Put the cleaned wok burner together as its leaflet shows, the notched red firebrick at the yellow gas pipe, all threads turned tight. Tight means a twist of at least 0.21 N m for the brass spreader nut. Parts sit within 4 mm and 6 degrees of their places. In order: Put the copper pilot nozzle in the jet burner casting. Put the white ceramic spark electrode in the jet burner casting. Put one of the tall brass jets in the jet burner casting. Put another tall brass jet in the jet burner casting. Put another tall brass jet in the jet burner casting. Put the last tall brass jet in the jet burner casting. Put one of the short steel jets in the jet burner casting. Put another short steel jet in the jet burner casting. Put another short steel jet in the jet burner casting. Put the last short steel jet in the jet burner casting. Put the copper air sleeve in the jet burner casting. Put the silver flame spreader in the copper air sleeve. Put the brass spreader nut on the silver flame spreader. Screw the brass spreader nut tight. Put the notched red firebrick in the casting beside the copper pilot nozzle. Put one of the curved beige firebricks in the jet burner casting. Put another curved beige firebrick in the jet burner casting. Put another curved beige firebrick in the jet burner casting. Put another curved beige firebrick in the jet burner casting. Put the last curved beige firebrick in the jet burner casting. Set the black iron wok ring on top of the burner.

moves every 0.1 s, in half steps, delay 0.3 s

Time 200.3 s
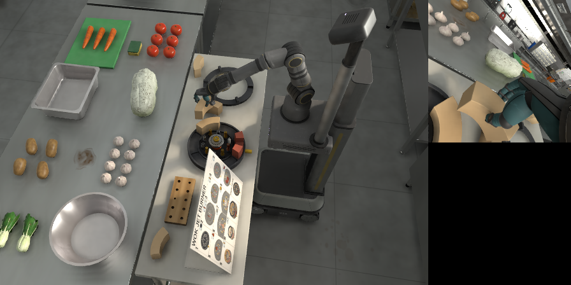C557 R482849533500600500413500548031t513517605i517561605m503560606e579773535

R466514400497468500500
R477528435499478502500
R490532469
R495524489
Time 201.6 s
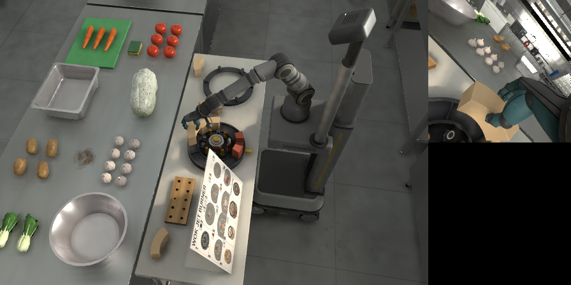C557 R472853501500600500401500516031t513517605i517561605m503560606e567780527

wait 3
R501494506500496500500
R501494508501494498500
R501496508501494498500
R502500504
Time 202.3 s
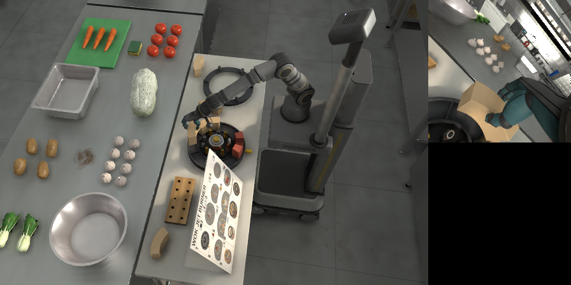C557 R472853502500600500401500515031t513517605i517561605m503560606e568780528

R502506501
R502514501
R500526503
R500536503
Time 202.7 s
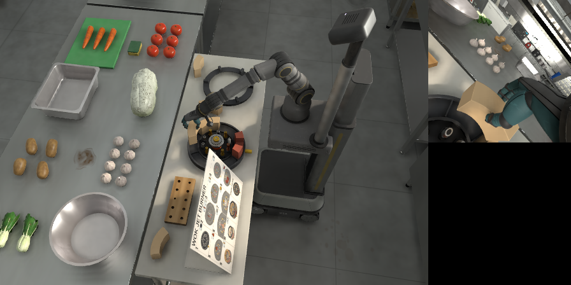C557 R472853502500600501401500513031t513517605i517561605m503560606e568780528

R502544501
R502550501
R502556501
R500556503
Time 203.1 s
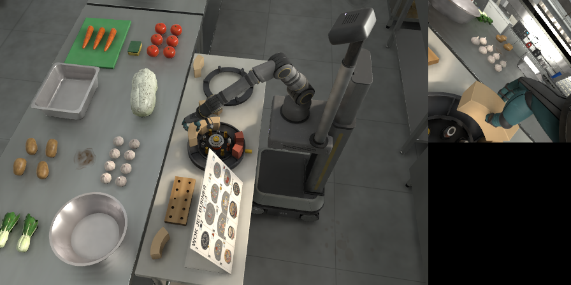C557 R472859502500600501401500513031t513517605i517561605m503560606e566781527

R500546503
R502534501
hold
R500508503
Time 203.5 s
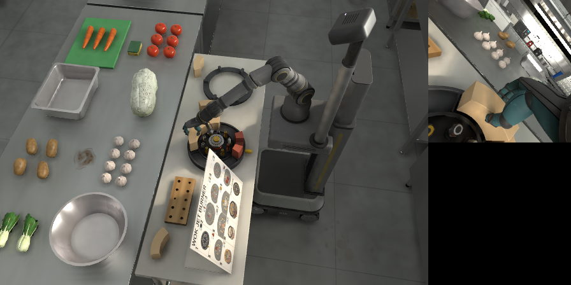C557 R472867502500600501401500513031t513517605i517561605m503560606e564783525

R500500503
hold
hold
hold
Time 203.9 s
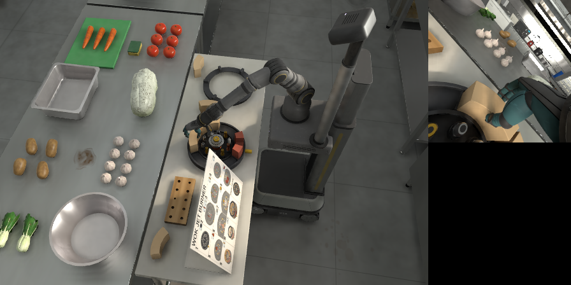C557 R472871502500600501401500513031t513517605i517561605m503560606e563784524

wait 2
Rt501524493i500485496m501491497
R502498501t500511498i500493499m500496499
Rt500499500i499500500m499500500
R502498501500502500500t500499500i499501500m500501500
R500494503t500499500i500502500m500502500
R500490503t500499500i500502500m500502500
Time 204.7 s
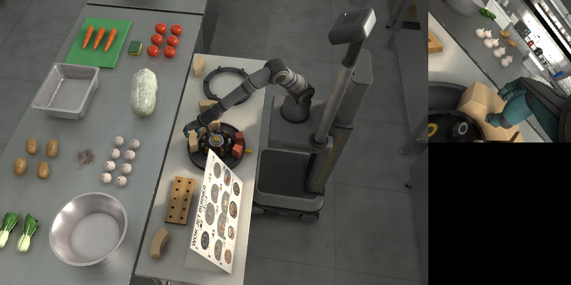C557 R472871502500600501401500513032t513516605i518561605m503561606e563784524

R500480503t500497500i500503500m500504500
R501468506t500491499i500509499m500509499
R508448523500516500500i500509499m501510499
R516438546500536500500t500494500i500506500m501507499
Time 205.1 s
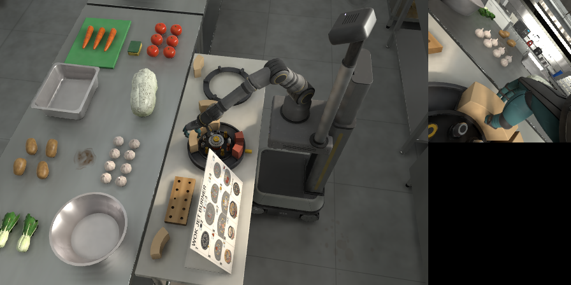C557 R472870502500600501401500514037t513514605i517564606m503563606e563784524

R528452578500562500500
R537476600500580500500
R542494618500594500500
R544504624500600500500
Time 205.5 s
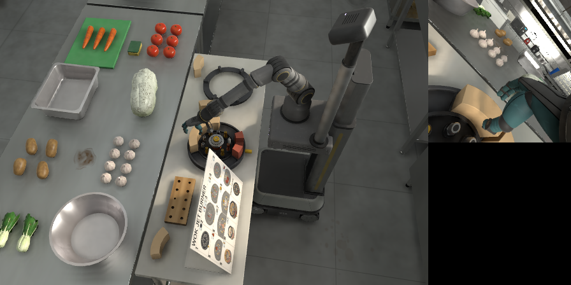C557 R474862506500600501403500524055t513506604i517573605m504573605e567781525

R545506627500604500500
R545508627500604500500
R545508627503604500500
R546510626503604500500
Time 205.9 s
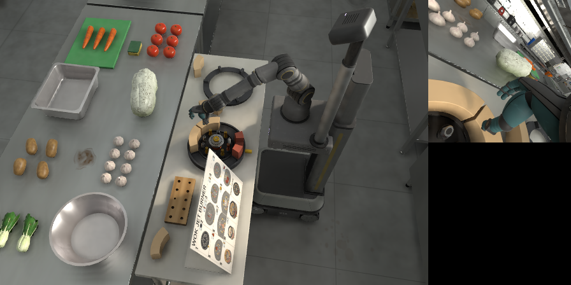C557 R479861522500600500422500562056t513505605i517573605m504574605e570779525

R545512623503602500500
R543514616501594498500
R532522589500572500500
R522528559500548500500
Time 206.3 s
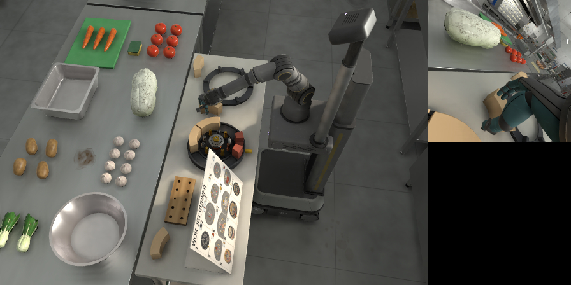C557 R487862544500600500474500597056t513505605i517573605m504574605e566781525

R512528531
R507520515
hold
R500504503
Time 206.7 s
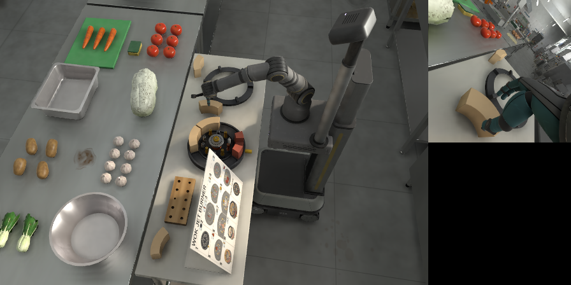C557 R492865556500600499510501599056t513505605i517573605m504574605e562784526

hold
hold
hold
hold
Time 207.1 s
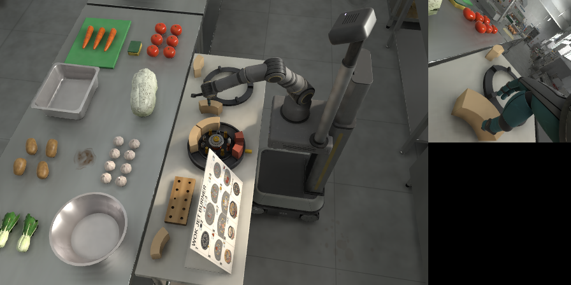C557 R493868558500600500515500599056t513505605i517573605m504574605e561785526

R499500502
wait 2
R498524499t500505500i500495500m500495500
R498544499
R498552499m500495500
R499542502t500504500i500495500m500495500
Rt500504500i500495500m500495500
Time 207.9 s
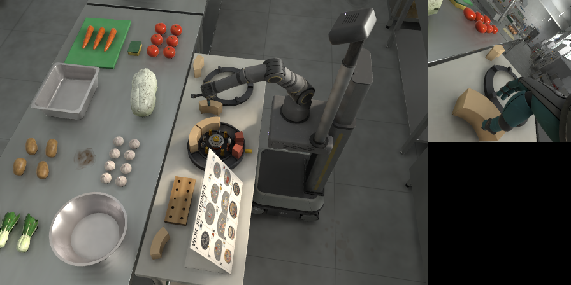C557 R492871558500600500515500599049t513508605i517569605m504570605e560786525

R500512500t500504500i500495500m500495500
R500504500t500504500i500495500m500495500
Rt500504500i500495500m500495500
Rt499504500i500499500m500495500
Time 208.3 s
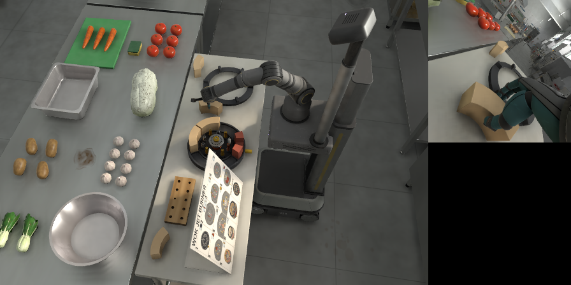C557 R492876558500600500515500599040t513512605i517564605m504565605e558788524

Rt500504499i500497499m500499499
Rt501514497i500490498m500497499
Rt502523494i500484496m500493498
R499496502t502525493i500483495m500491497
R499488502t502525493i499482495m500490497
R499474502i499482495
R500456500500498500500
R500426493500492500500t502526492
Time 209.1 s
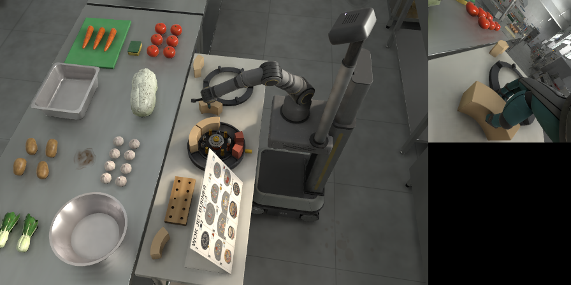C557 R492876558500600500515500599032t513517604i518561605m504561605e557788524

R498398482500480500500
R496386458500460500500
R493388434500438500500
R489412409500416500500
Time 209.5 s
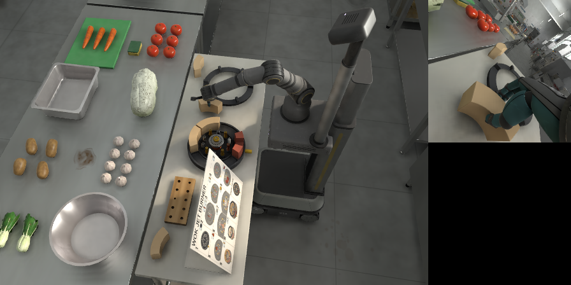C557 R492871557500600500514500599032t513516604i517560605m503560605e560786525

R488436393500402500500
R487462383500392500500
R486478378500388500500
R487488376500388500500
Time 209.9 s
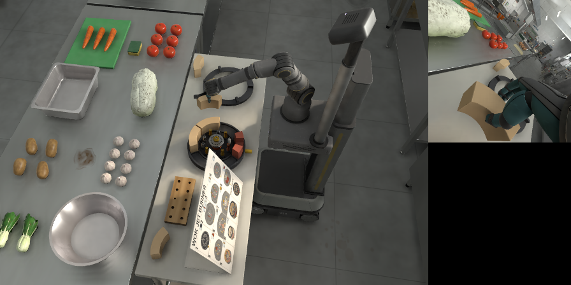C557 R491854548500600500485500599032t513516604i517560605m503560605e570778527

R486490375498386499500
R487492376498386499500
R486492378497386500500
R486490378499388502500
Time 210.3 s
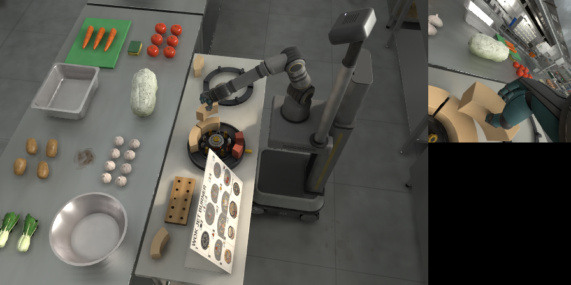C557 R488850527500600500426500568032t513516604i517560605m503560605e580774531

R484490378499388502500
R484490378499388502500
R482492377497388500500
R482490377496386502500
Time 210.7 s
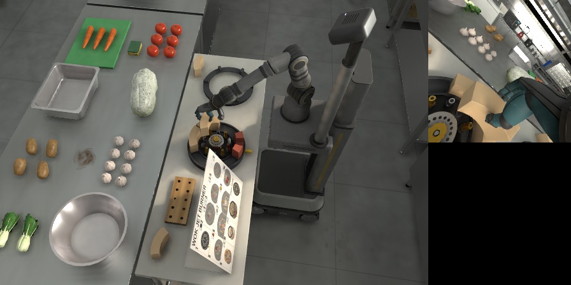C557 R486850507501600501401501512032t513516604i517560605m503560605e580773532

R481492381494390501500
R485502404494408501500
R489514429494432501500
R495518459496460499500
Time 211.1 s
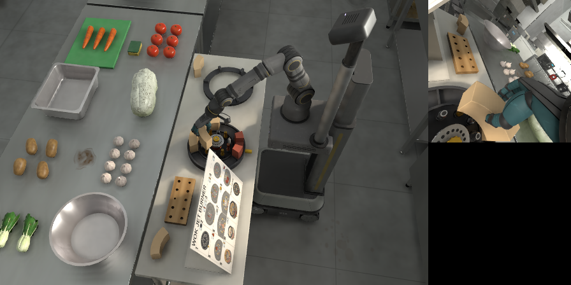C557 R484849490501600502409502459032t513516604i517560605m503560605e574775532

R497516480
hold
R500502500
hold
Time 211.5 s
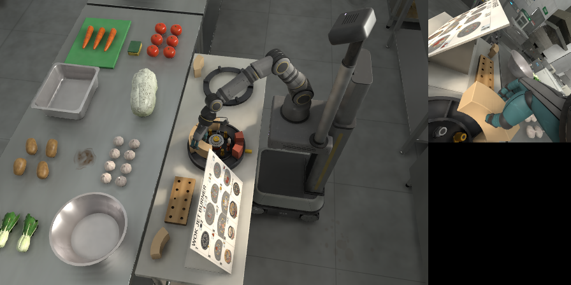C557 R482852476500600501436501423032t513516604i517560605m503560605e563782534

hold
hold
R503498502500500503500
R506500502502498504500
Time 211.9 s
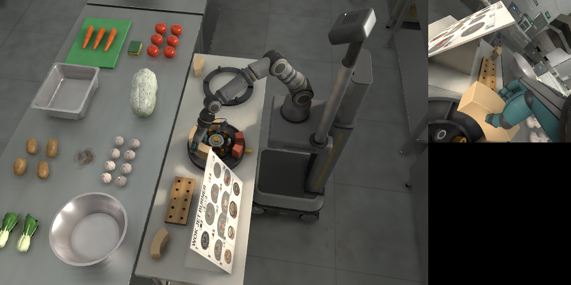C557 R482853475500600500437500423032t513516604i517560605m503560605e562782534

R506500502504498505500
R503500502
R500506503
R500514503
R500526503
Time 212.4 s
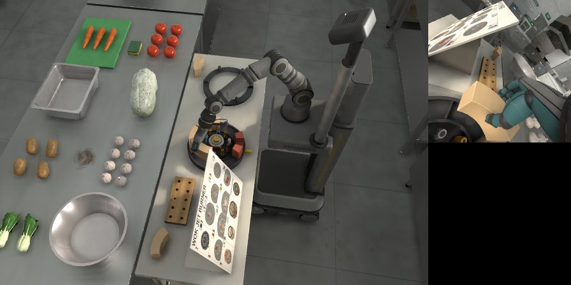C557 R483853475498600501437500422032t513516604i517560605m503560605e563782534

R502536501
R502544501
R502550501
R500556503
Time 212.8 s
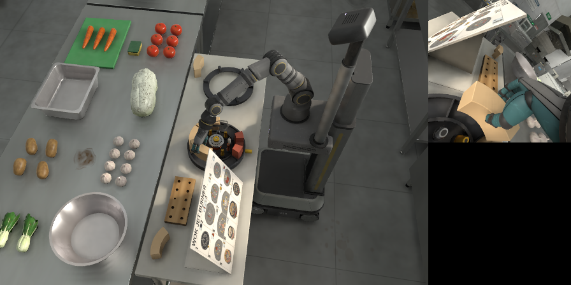C557 R483857475498600502437500422032t513516604i517560605m503560605e562782533

R500554503
R500546503
R500534503
R500520503
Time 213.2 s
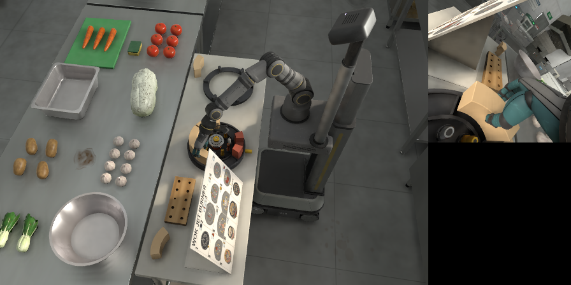C557 R483865475498600502437500422032t513516604i517560605m503560605e559784533

hold
hold
hold
R502500501500502500500t502520495i500487497m500493498
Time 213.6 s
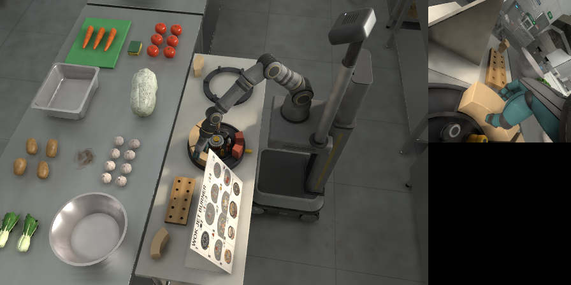C557 R483871475498600502437500422032t513516604i517560605m503560605e556787533

Rt501507499i500495499m500498499
Rt500499500i500501500m500501500
Rt500499500i500501500m500501500
R500496503t500498500i500502500m500502500
R500490503t500498500i500502500m500502500
R500476503t500494500i500505500m500505500
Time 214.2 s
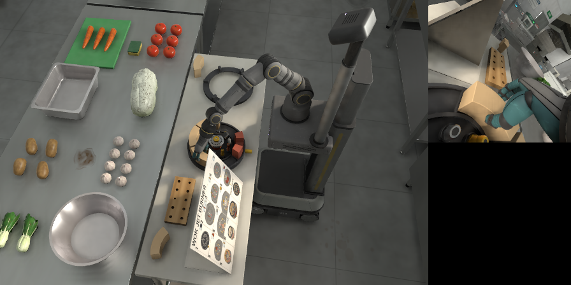C557 R483871475498600502437500423035t513514605i517562605m503562605e556787533

R500460507t500491500i500510500m500510500
R498446538500506500500
R496440575498514499500t500496500
R493454620498522499500
R490474652498530499500
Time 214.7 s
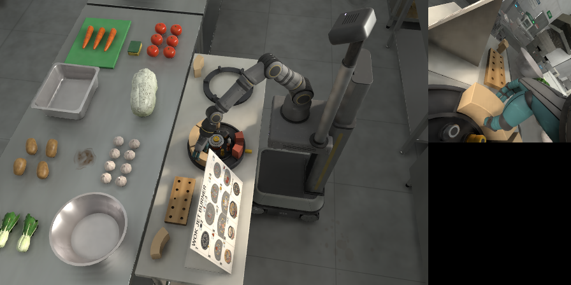C557 R483869475498600502437500423046t512509605i517568605m503568605e557786533

R488492673500534500500
R489500681500536500500
R490502684501536498500
R490504684500536497500
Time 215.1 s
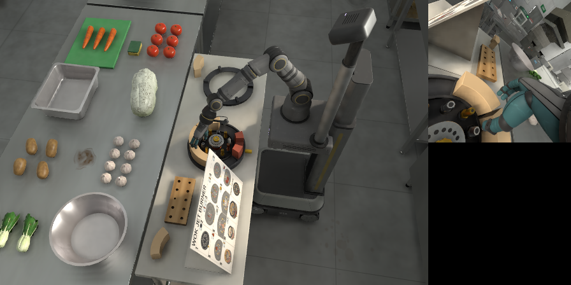C557 R482861491498600501429500429056t512505605i518573605m503573605e564780539

R490504684500536497500
R490504684498536499500
R490504684500536500500
R490506684500536500500
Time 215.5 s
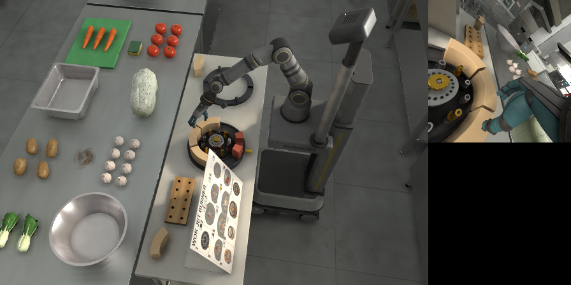C557 R480861519499600501417500444056t512505605i518573605m503573605e569778548

R488506683500536500500
R490504684500536500500
R488504683500536500500
R490504684500536500500
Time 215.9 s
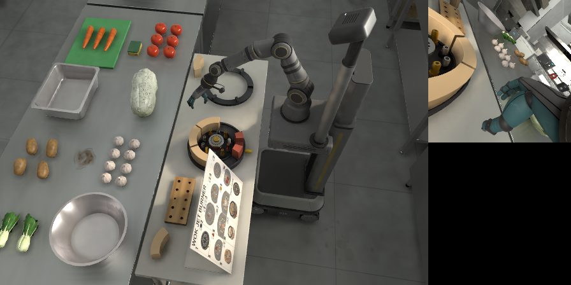C557 R478862552499600501407500464056t512505605i517573605m503573605e570779557

R490504684500536500500
R490504684500536500500
R489504681500536500500
R489506681500536500500
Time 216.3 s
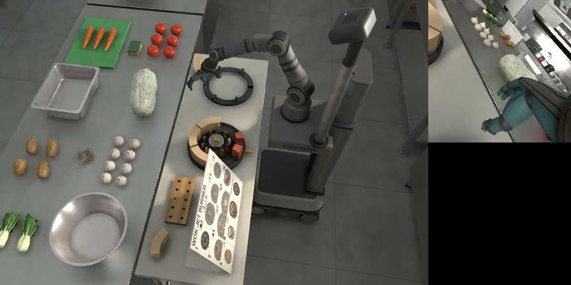C557 R476863577500600500402500481056t512505605i517573605m503573605e568781563

R490506677500534500500
R491508668500532500500
R494518630502526501500
R495526590502518501500
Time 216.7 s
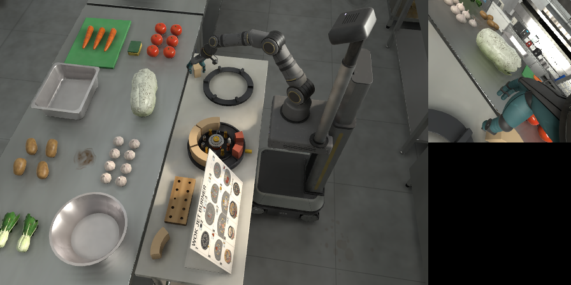C557 R475864606500600500400500500056t512505605i517573605m503573605e563789571

R497528549
R498522523
hold
hold
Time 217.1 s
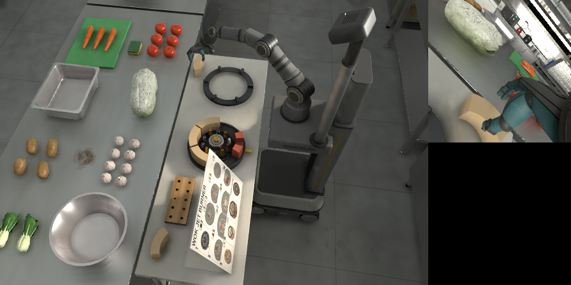C557 R474866629500600499401500515056t512505605i517573605m503573605e558800579

R498502499
hold
hold
hold
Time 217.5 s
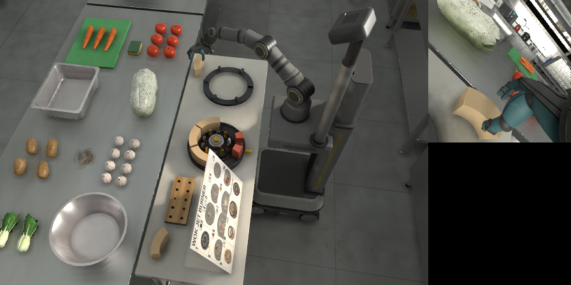C557 R473869632500600500401500517056t512505605i517573605m503573605e558803581

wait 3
R498518496t500506500i500495500m500495500
R498536496
R498544496i500495500m500495500
R500538497t500504500i500495500m500495500
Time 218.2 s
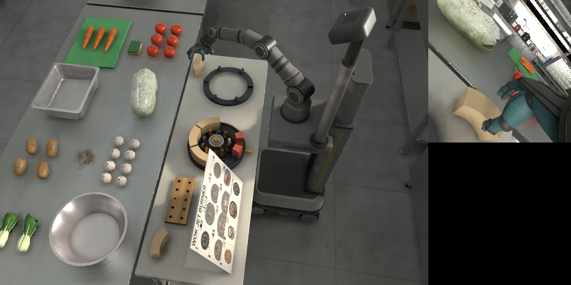C557 R473869631500600500401500517054t512506605i517572605m503572605e558803581

Rt500504500i500495500m500495500
R500512500t500504500i500495500m500495500
Rt500504500i500495500m500495500
Rt500504500i500495500m500495500
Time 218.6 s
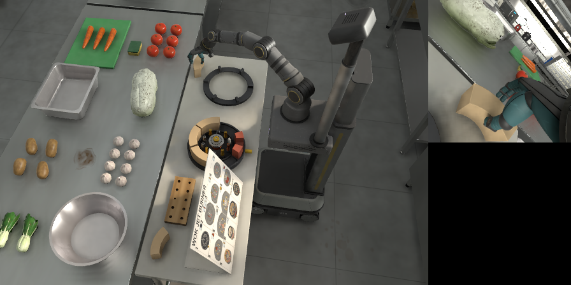C557 R473875631500600500401500517042t513511605i517566605m503566605e557805582

Rt500499500i500495500m500495500
Rt500504499i500497499m500499499
Rt501515497i500492498m500497499
Rt502525494i500486496m501494498
R500494500t502527493i500484496m501492498
